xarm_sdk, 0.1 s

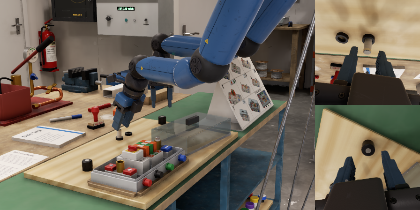R 605 -237 94, 0 1 -100, -81 -59 0, 49. L 629 -9 74, 43 -7 -90, 17 99 0, 35. Base. Camera -200 1155 498, 49 -83 -25, -86 -51 -1
right.set_servo_cartesian([604.8, -237.3, 94.4, -179.8, 0.3, -53.8])
right.set_gripper_position(439)
left.set_servo_cartesian([629.4, -8.8, 73.5, 179.8, 25.7, 170.4])
left.set_gripper_position(313)
base.move(0.0, 0.0, 0.0)

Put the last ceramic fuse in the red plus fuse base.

right.set_servo_cartesian([604.9, -237.4, 94.2, -179.8, 0.3, -53.8])
left.set_servo_cartesian([635.3, -9.7, 62.1, 179.7, 25.7, 170.4])
base.move(0.2, -0.1, 0.0)
